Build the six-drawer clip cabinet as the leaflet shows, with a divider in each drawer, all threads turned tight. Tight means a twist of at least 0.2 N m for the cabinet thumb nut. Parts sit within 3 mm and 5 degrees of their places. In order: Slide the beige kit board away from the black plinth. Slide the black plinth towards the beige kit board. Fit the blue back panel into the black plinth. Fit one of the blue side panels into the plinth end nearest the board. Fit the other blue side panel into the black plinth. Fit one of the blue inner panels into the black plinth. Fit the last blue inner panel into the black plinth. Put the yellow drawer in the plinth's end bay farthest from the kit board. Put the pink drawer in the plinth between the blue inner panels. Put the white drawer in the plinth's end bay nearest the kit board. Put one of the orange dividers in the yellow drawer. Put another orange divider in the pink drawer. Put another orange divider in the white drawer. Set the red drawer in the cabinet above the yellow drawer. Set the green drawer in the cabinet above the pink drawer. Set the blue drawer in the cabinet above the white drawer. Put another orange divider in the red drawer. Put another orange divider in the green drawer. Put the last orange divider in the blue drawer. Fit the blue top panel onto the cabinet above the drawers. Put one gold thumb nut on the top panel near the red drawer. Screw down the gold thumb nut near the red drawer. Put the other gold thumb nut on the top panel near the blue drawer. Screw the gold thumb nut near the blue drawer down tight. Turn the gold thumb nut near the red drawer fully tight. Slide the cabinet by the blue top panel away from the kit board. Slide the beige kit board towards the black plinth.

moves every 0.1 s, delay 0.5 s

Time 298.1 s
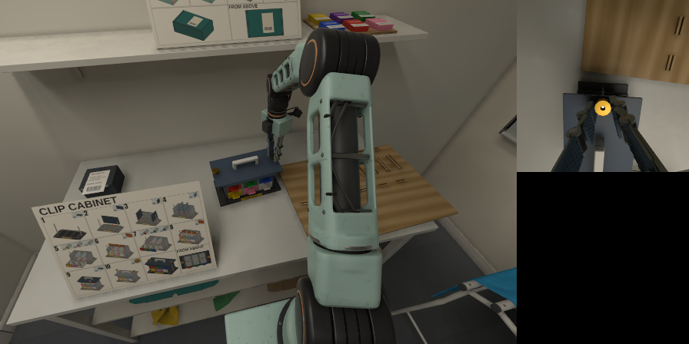C547 R513649411499600499546500411025e526535336 E488547

R500501501500541500500
R500501501500524499500
R500501501500508500500
hold
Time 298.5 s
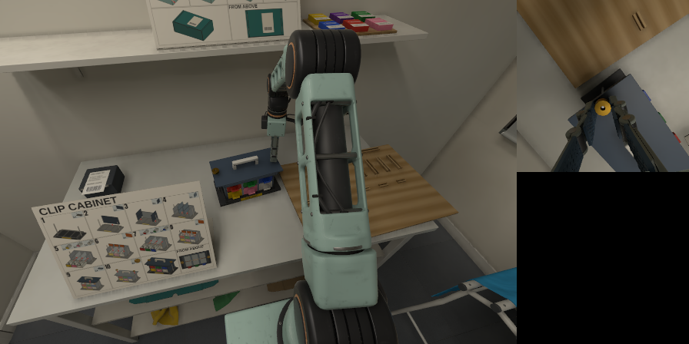C547 R513649411499600500468499405025e520535335 E488547

hold
R500501501500499500511
hold
R500501500
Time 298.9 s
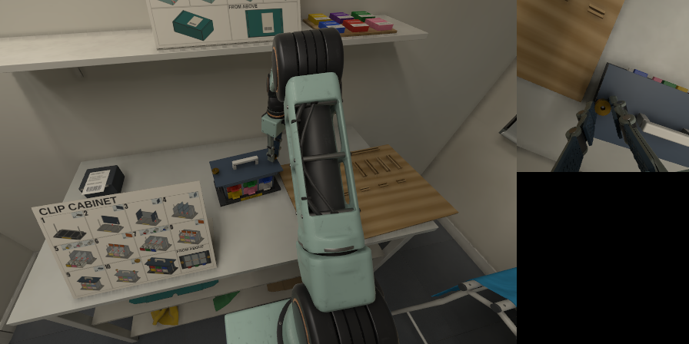C547 R513649411499600500441499419025e516535335 E488547

hold
R500500500500493500500
R500500500500471499500
R500500500500450499500
